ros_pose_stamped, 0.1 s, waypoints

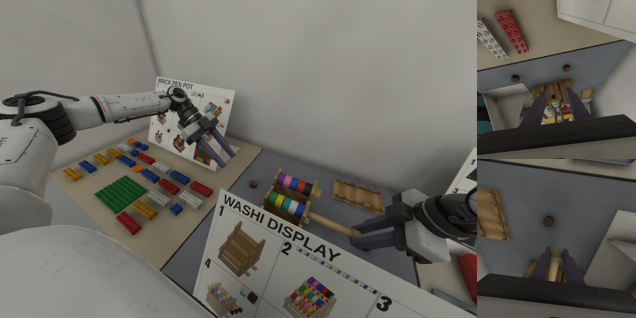R 474 -130 87, 11 31 -95, -99 2 -11, 31. L 500 302 155, 5 -69 -72, 100 -2 9, 50. Base. Camera 143 43 514, 67 39 -63, 51 -86 0
right_pose: {position: {x: 0.4744, y: -0.1301, z: 0.0872}, orientation: {x: -0.697, y: 0.698, z: 0.072, w: 0.149}}
right_gripper: {position: 0.0306}
left_pose: {position: {x: 0.5004, y: 0.3018, z: 0.1546}, orientation: {x: 0.672, y: 0.638, z: -0.237, w: 0.291}}
left_gripper: {position: 0.0496}
base: {forward: 0.0000, left: 0.0000, turn_left: 0.000}

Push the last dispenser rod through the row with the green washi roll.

right_pose: {position: {x: 0.4798, y: -0.0895, z: 0.0871}, orientation: {x: -0.696, y: 0.700, z: 0.070, w: 0.144}}
right_gripper: {position: 0.0219}
left_pose: {position: {x: 0.5007, y: 0.3021, z: 0.1547}, orientation: {x: 0.670, y: 0.639, z: -0.238, w: 0.294}}
base: {forward: 0.0002, left: -0.0001, turn_left: -0.001}
